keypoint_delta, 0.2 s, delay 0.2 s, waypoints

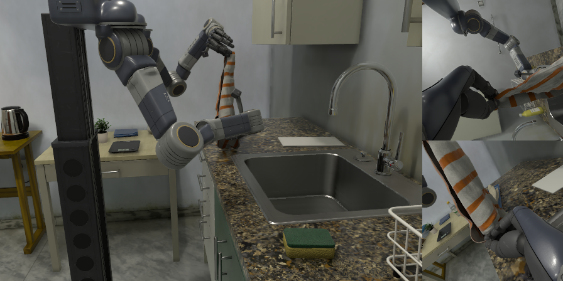R 34 303 1232, -73 40 56, 61 0 80, 0, tips 15 43 124, 22 51 126, 4 48 125, -12 47 121, -28 49 110. L 63 39 1308, 65 46 -61, 64 11 76, 0, tips 15 -44 123, 22 -52 126, 8 -50 127, -13 -46 122, -27 -49 109. Base. Camera 1334, 0 27 96, 100 1 0

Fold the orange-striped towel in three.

R497475459521520512524520509t505534481i496478489m500491495l500500500 L502491488502531538511527533t504470484i497522490m496512493r500499500l499499500 B500500500
